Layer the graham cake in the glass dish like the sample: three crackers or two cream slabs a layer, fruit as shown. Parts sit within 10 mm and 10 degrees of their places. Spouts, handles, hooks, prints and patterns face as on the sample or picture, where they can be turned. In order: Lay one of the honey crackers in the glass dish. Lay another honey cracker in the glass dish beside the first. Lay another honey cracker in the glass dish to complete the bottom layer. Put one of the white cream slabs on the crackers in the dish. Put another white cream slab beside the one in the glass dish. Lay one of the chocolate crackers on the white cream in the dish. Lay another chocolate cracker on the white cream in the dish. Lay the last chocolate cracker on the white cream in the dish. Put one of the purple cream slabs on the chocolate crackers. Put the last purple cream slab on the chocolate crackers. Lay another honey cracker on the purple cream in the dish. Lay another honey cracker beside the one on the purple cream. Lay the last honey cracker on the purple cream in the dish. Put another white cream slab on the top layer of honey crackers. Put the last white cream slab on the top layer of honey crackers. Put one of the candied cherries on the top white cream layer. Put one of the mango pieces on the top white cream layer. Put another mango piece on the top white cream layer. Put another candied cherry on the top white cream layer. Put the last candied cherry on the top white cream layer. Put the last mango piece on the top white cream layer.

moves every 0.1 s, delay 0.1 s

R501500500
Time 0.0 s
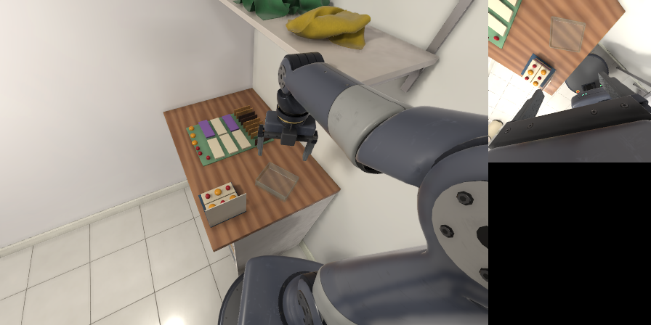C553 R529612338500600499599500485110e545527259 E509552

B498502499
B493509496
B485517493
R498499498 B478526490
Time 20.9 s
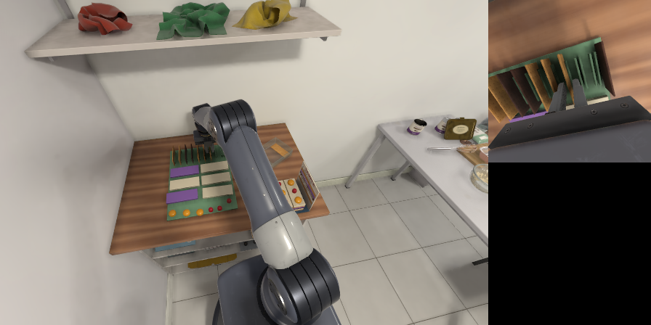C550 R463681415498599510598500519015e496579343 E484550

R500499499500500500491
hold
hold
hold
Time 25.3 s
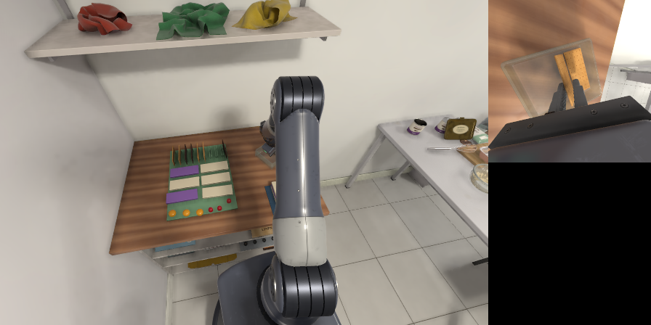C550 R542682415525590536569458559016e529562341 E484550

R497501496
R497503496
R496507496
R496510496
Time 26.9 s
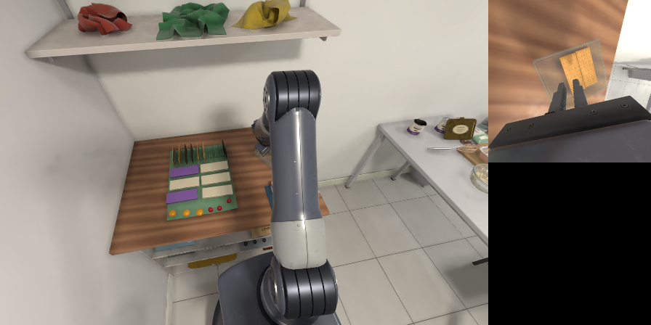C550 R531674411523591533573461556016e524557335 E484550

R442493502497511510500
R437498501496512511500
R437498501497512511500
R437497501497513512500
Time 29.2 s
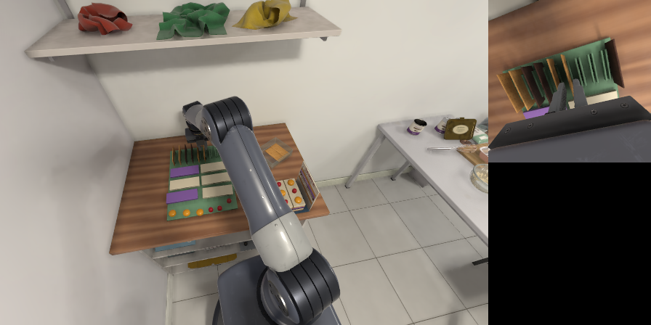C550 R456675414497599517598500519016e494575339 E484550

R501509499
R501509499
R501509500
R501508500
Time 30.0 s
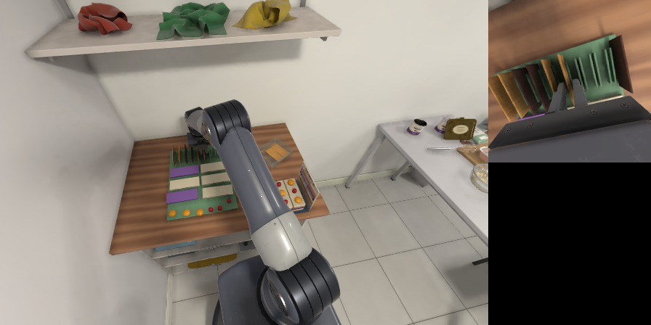C550 R456681413496598517598500519016e493578340 E484550

hold
hold
R501499499500500500497
hold
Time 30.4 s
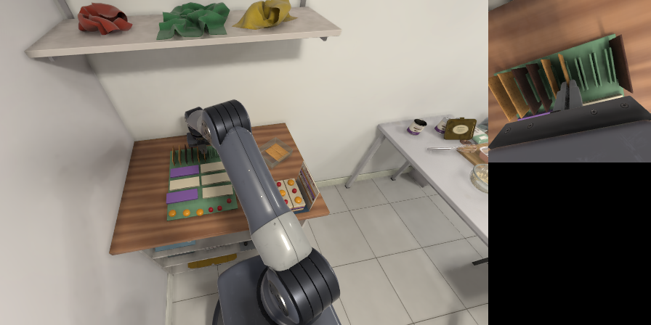C550 R456680413496599517598500519003e493578340 E484550

R501499500500500500504
hold
hold
R501499499
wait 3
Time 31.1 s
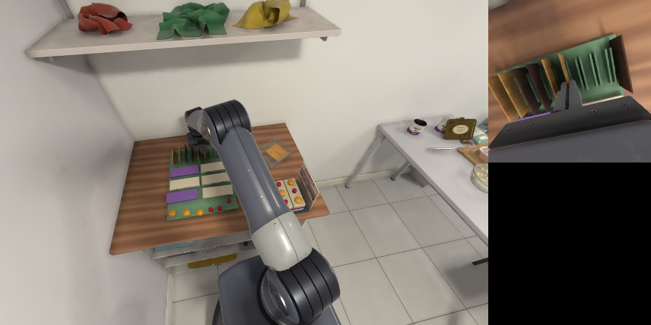C550 R456680413497599517598500519003e493578340 E484550

R501486499
R502472499
R507465499500499501500
R516469498499496503500
R534482496497491507500
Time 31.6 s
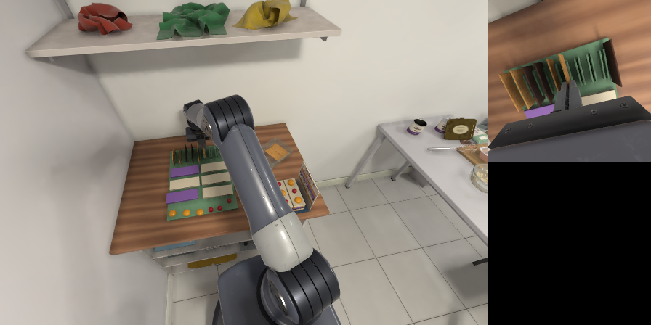C550 R458669413495599516598501520003e497570337 E484550

R552495494495487510500
R561500493494485512500
R561501493494484512500
R561501493495484512500
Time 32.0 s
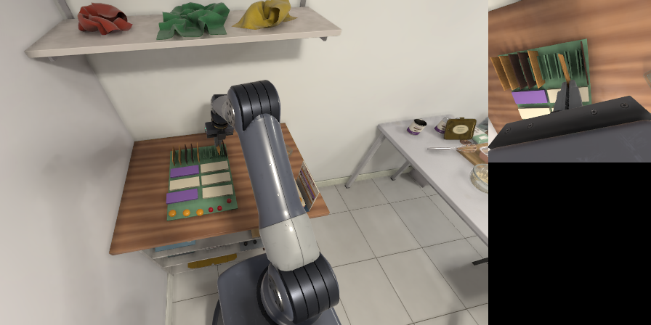C550 R476667411480598508592516535003e510564338 E484550

R561501492495484512500
R561501492495486511500
R562502492495487509500
R561503493496490506500
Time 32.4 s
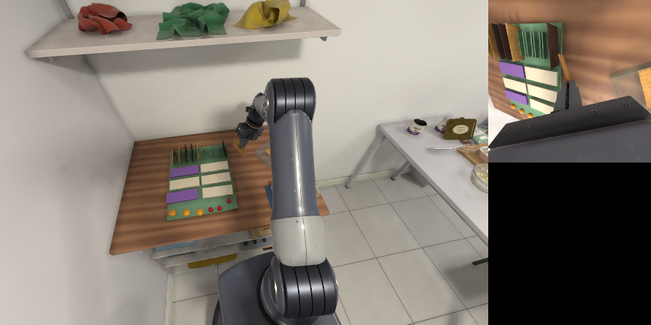C550 R503667408462592494578535553003e528564342 E484550

R558504494498494504500
R547504495
R534503496
R517501498
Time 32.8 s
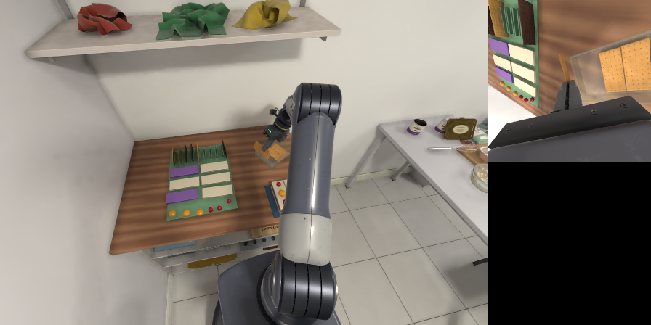C550 R528669406456589487569543559003e544569344 E484550

hold
hold
hold
R500499499
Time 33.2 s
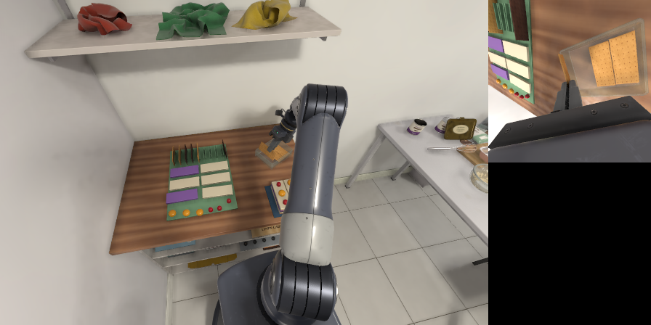C550 R531670406457589487569542558003e545569344 E484550

hold
hold
R499499498
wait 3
R500508499
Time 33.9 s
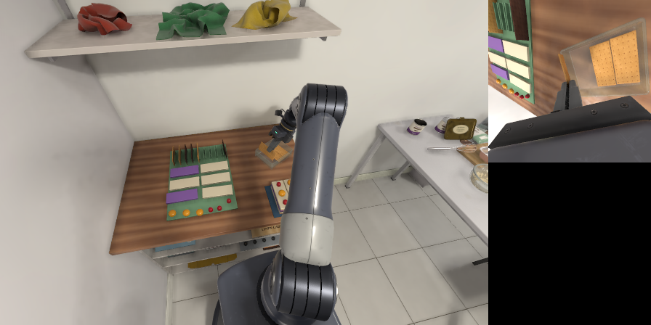C550 R531670406457589487569542558003e545569344 E484550

R499517499
R499522499500499500500
R500520499
R500516499
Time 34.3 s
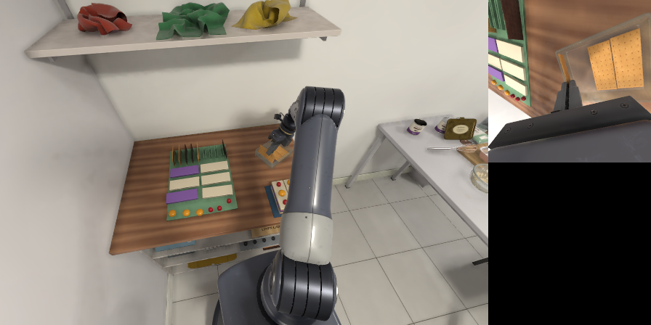C550 R531676405457589486569542559003e545572346 E484550

R500511499500500500506
R500505499
hold
hold
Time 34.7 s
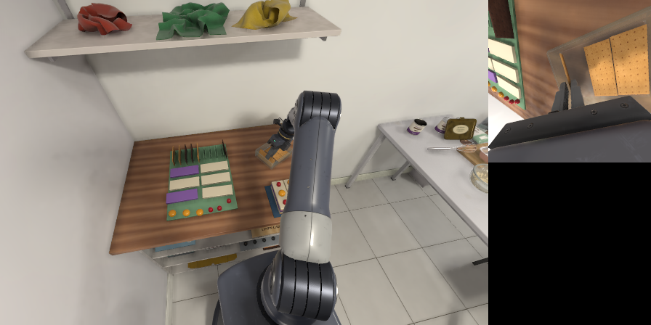C550 R530681405457589486569542559008e545575348 E484550

R500499500500500500507
R502500501
R503501502
R504501502
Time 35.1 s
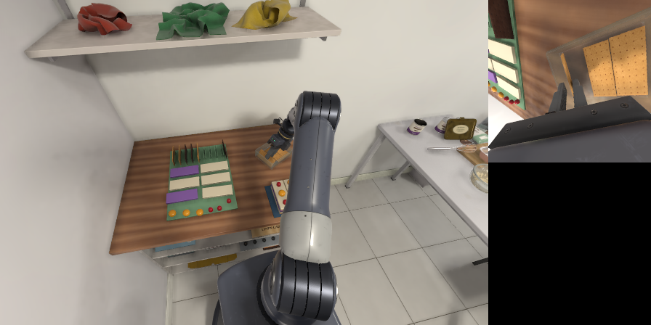C550 R531681406457589486569542559015e545576349 E484550

R504502502
R503505501
R502507501
R503504501
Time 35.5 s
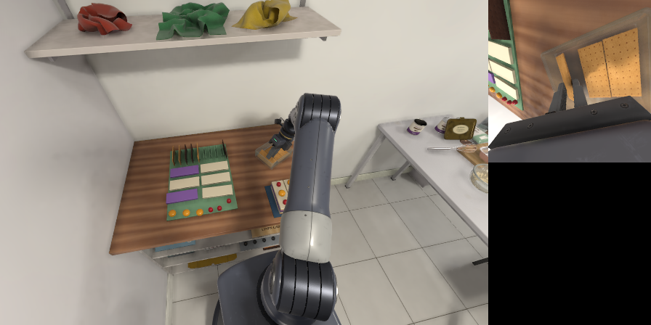C550 R532683407457589486569543559015e546578349 E484550

R504501502
R507499505
R510499508
R508499505
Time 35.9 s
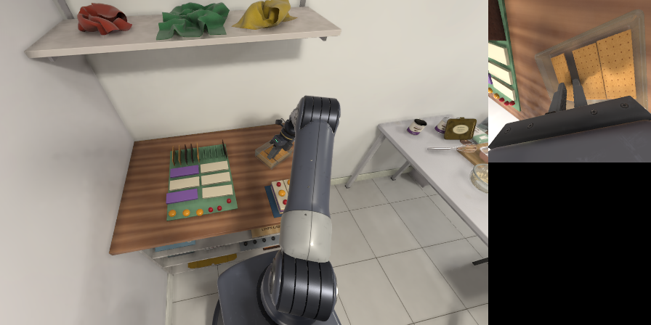C550 R534684409457589486569542559015e547580350 E484550

hold
hold
hold
R500484499
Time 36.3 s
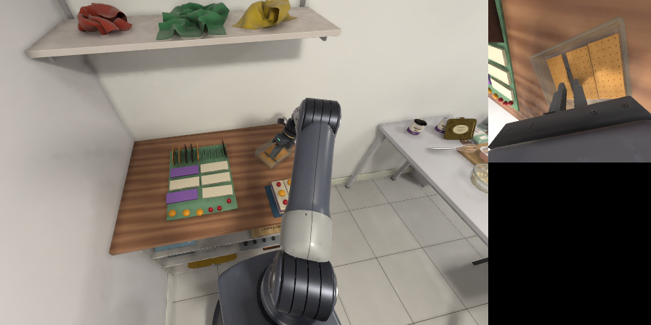C550 R536684410457589486569543559015e548582351 E484550

R497471498501499500500
R483472495504491497500
R466482491506482494500
R451492488509475492500
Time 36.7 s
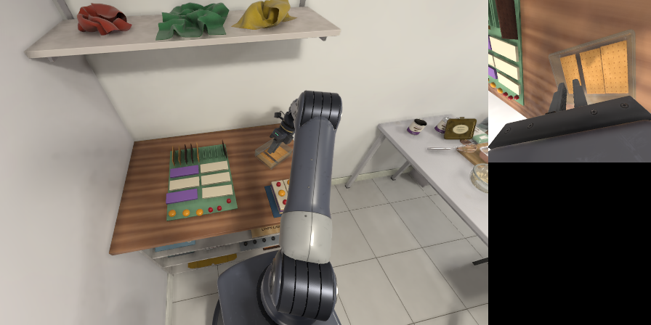C550 R529674408463592485561536570015e542573347 E484550

R443500486510470491500
R439504486511468490500
R439504486511468490500
R440502486511468491500
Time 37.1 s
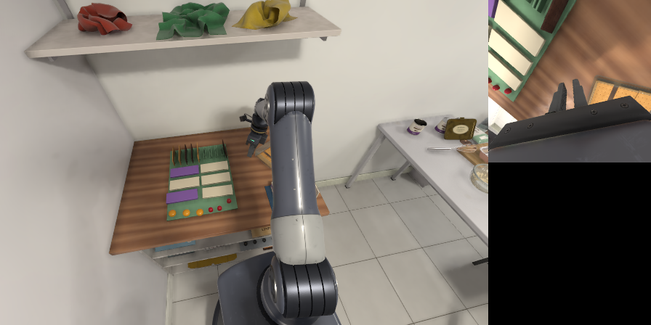C550 R503675403484598488525516595015e522566343 E484550

R440501487511469491540
R440504487510473492500
R444507488508479494500
R455509490505487496500
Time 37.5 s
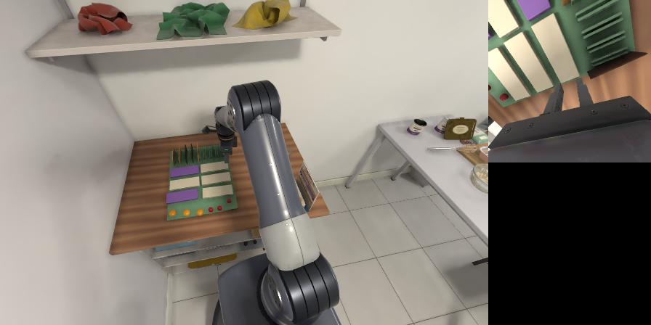C550 R480677398498600497489502599032e508565338 E484550

R468510492
R484506496500499500500
hold
hold
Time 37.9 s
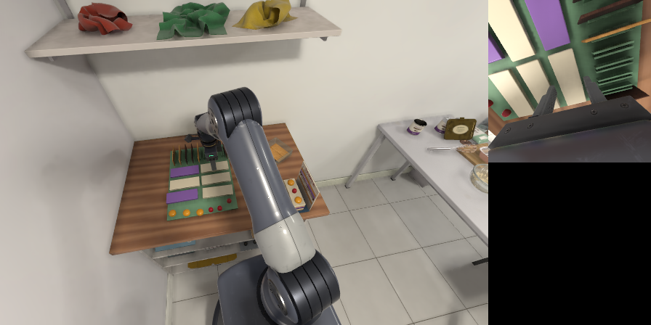C550 R468680395501600500481500598055e498568337 E484550

hold
hold
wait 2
R502499499
hold
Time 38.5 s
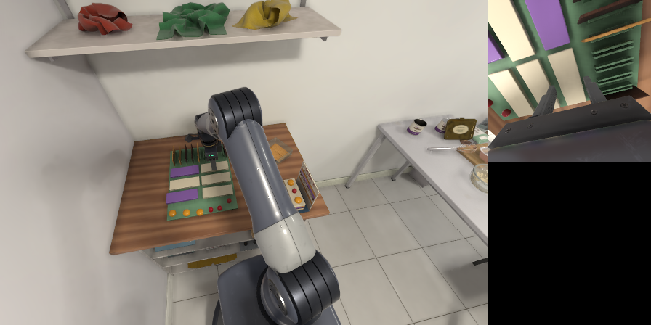C550 R469680395500600500481500598055e498568337 E484550

hold
hold
R500506500
R500513500
R501515499
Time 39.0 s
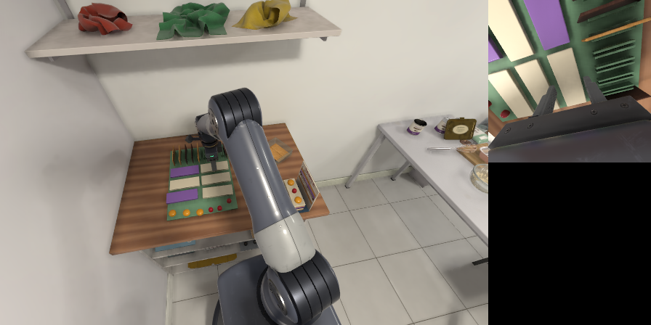C550 R469682396500600500481500598055e498568337 E484550

R501512499
hold
R501501499
hold
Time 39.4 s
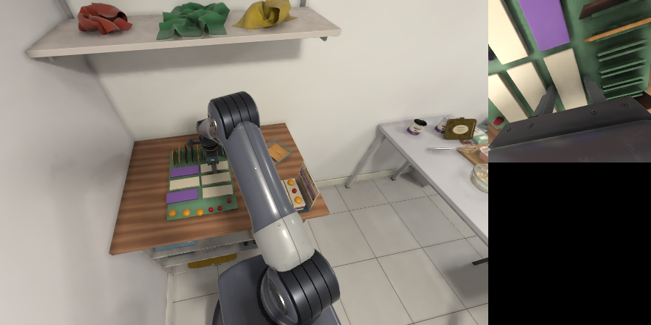C550 R469687395500600500481500598055e497571339 E484550

R501499500500500501497
hold
R501499499500500500497
hold
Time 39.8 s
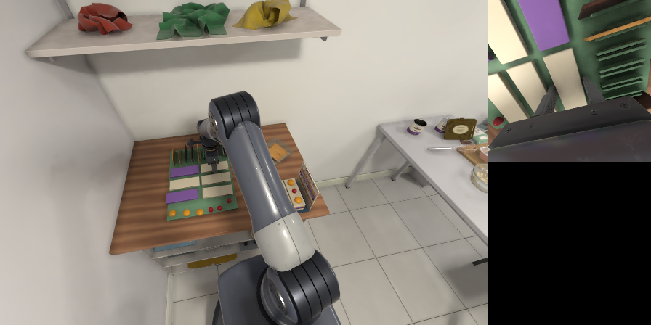C550 R469687396500600500481500598049e498571339 E484550

R500499499500500500497
hold
hold
R501499499501500500497
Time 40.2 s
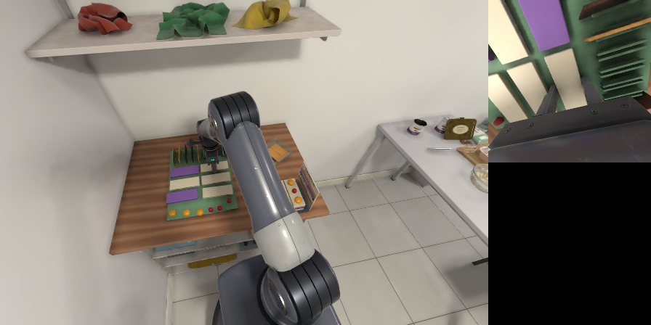C550 R469687395500600500481500598047e498571339 E484550

hold
hold
hold
R501485500
R503471500
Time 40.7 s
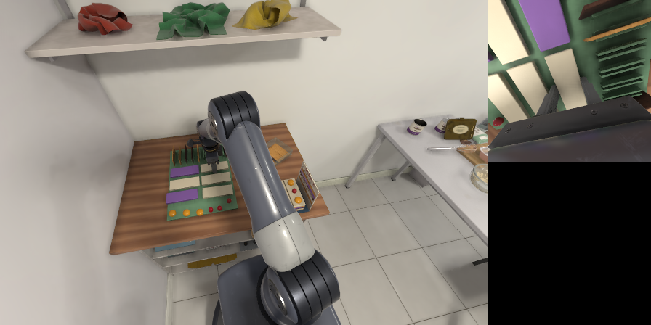C550 R469686395500600500481500598045e498570338 E484550

R516468504501496501500
R531475510503491502500
R546484516505487502500
R557492519506483503500
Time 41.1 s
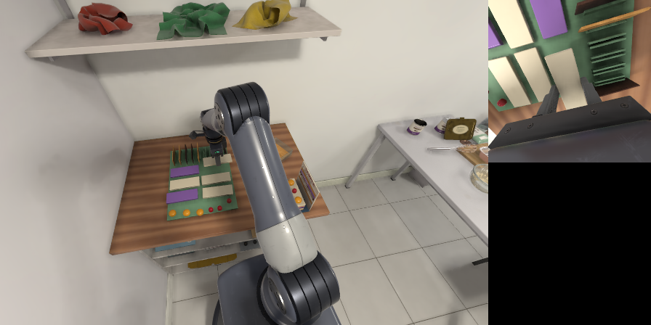C550 R475675398498600502475497597045e503563336 E484550

R562496520507482503500
R563496521507482503500
R562497520507482502500
R562498520506484502500
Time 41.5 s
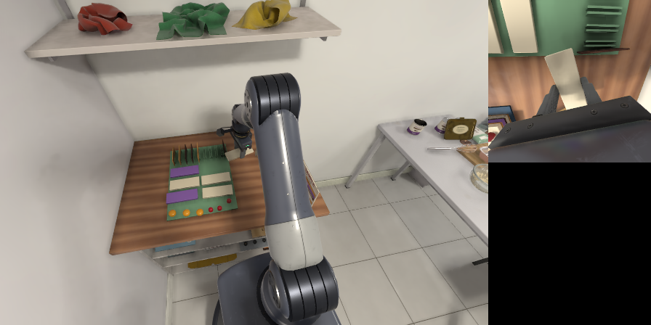C550 R504673408491599512449485585045e522560338 E484550

R562500520505489502500
R559502518503493501500
R547503514
R533502510
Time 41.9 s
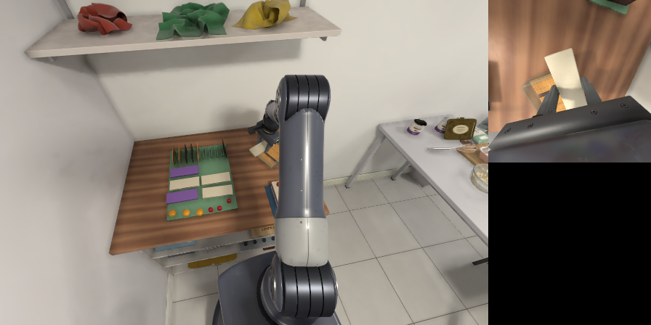C550 R529674416486598516437479575045e536563341 E484550

R518501505
hold
hold
hold
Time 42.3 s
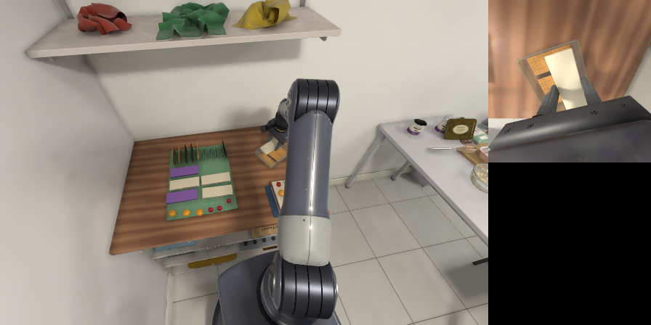C550 R536674419486598516437479575045e538565342 E484550

hold
hold
R499499499
hold
hold
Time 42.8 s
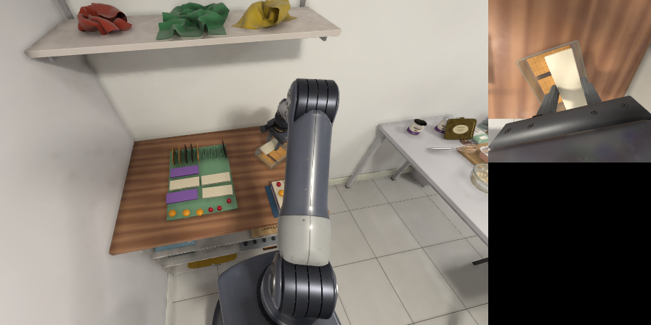C550 R536674419486598516437479575045e538565342 E484550

hold
R500507499
R500515498
R500519498
R500517499
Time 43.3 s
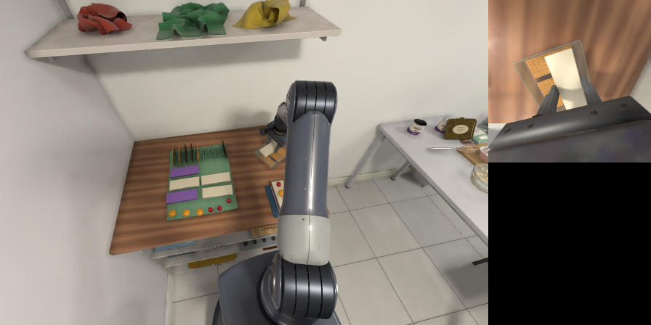C550 R536679418486598516437479575045e538567344 E484550

R500514500
R500510499501500500507
R500505499
hold
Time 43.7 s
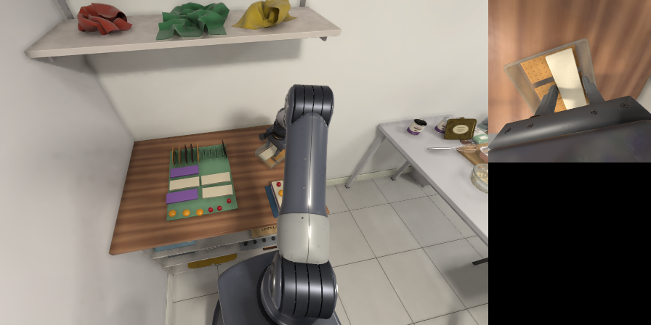C550 R536685418486598516437479575052e538570346 E484550

hold
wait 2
R500499499500500500473
hold
hold
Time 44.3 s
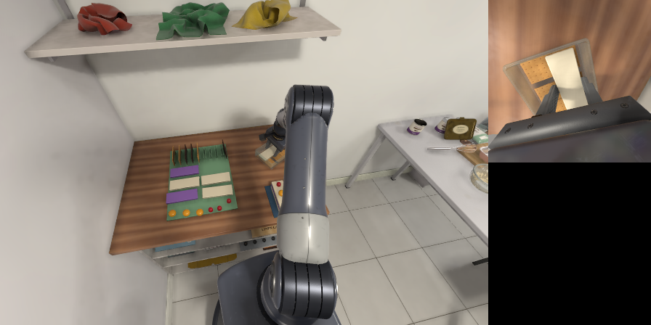C550 R535685418486598516437479575042e538570346 E484550

hold
hold
hold
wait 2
R500486499
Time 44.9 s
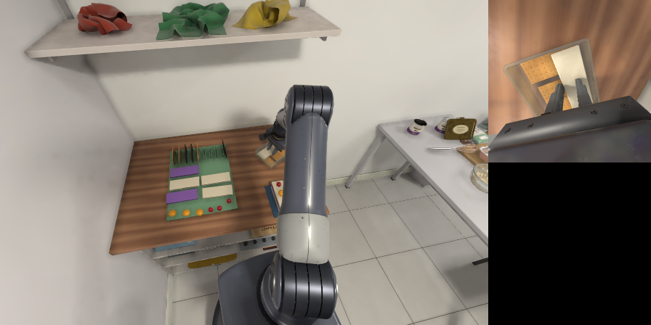C550 R535685418486598516437479575025e538570346 E484550

R499474498
R490472492499502499500
R479478485497506499530
R465488478496509499500
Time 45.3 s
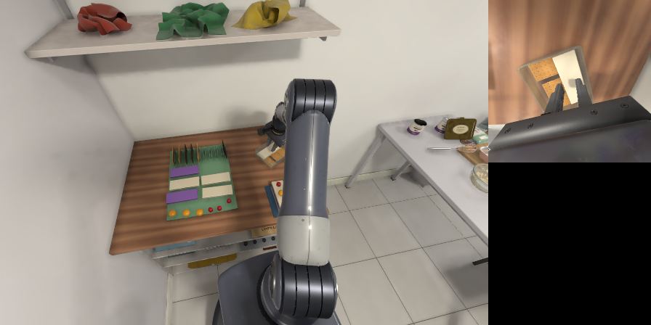C550 R532676416488598515439480576025e537565342 E484550

R455498471495512498500
R451502469495513498500
R450502468495513498500
R451503468495513498500
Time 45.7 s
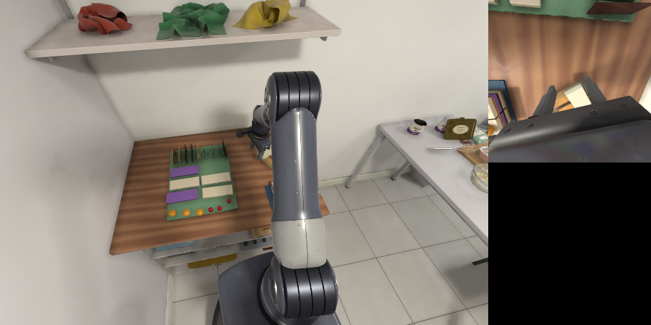C550 R513674404493599510453487587055e526558337 E484550

R450503468495513498500
R451502468495513498500
R451503468495513498500
R452505469495511499500
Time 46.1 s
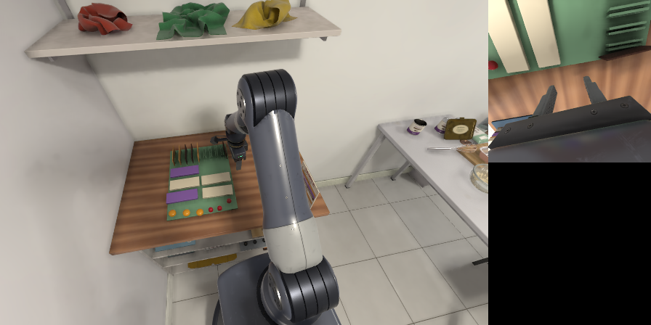C550 R492676391498600504471495595055e513556333 E484550

R455508471496508499500
R466509478498505500500
R476507484
R488503492
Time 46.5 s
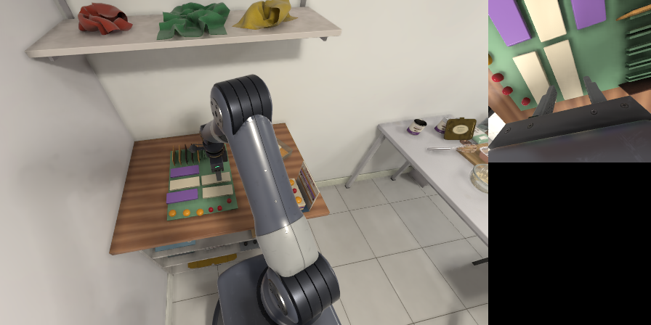C550 R473680379500600500481500598055e500558329 E484550

hold
hold
R502499500500500500500
hold
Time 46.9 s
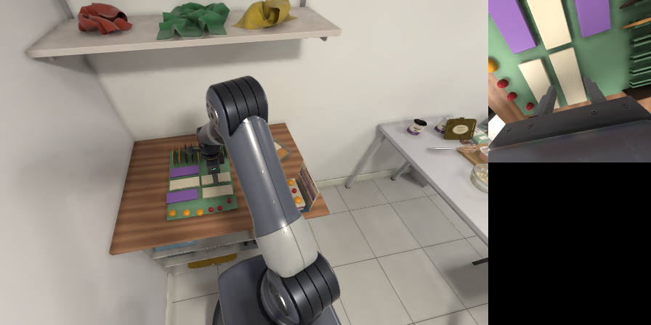C550 R472680378500600500481500598055e500558329 E484550

R501501499
R501507500
R501513501
R501515501
R500512500
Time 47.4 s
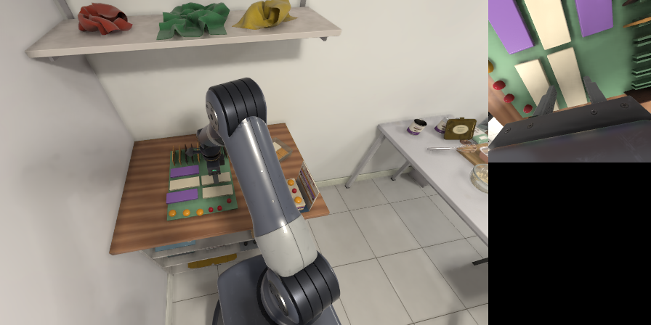C550 R472683379500600500481500598055e499560330 E484550

R501506499
R501502499
hold
R501499500500500500497
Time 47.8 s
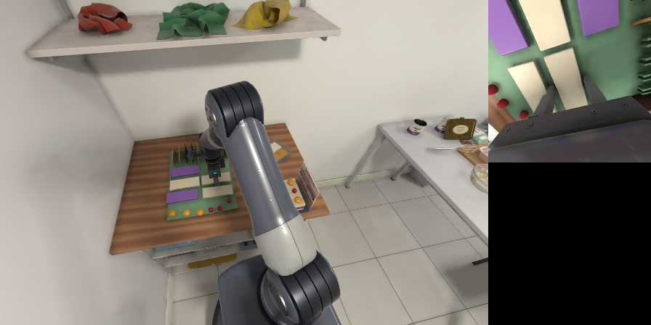C550 R472687379500600500481500598055e498562332 E484550

R501498500500500500496
R501499499
R500499499500500500497
hold
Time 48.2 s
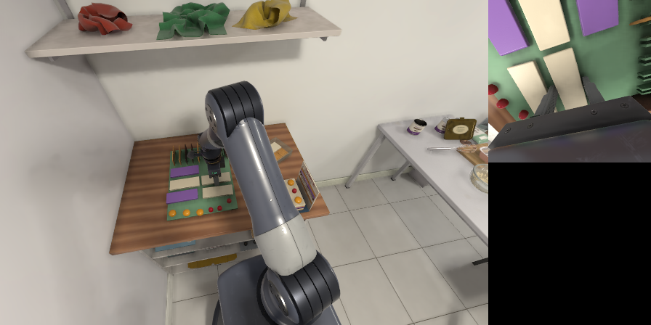C550 R472687379500600500481500598051e498562332 E484550

R501499499500500500497
hold
hold
hold
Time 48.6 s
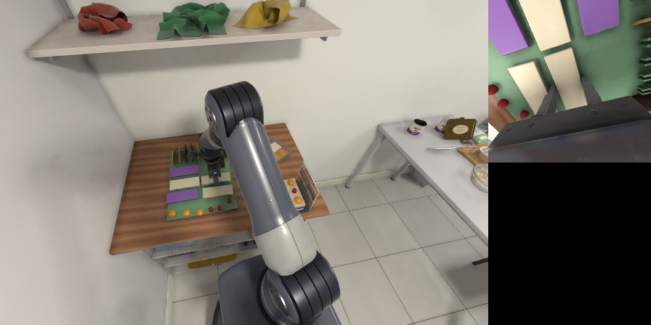C550 R472687379500600500481500598046e498562332 E484550

hold
hold
hold
R501499500
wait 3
R502487500
R504475501
R513471505501497500500
R525476510500493500500
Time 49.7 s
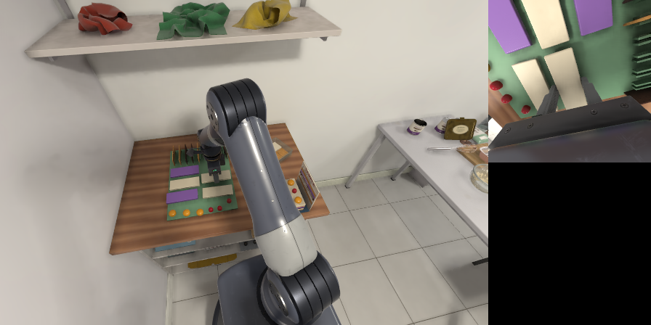C550 R473682379500600500481500598046e500559330 E484550

R539485518500489500500
R549493524500486500500
R554497525500485500500
R554497525500485500500
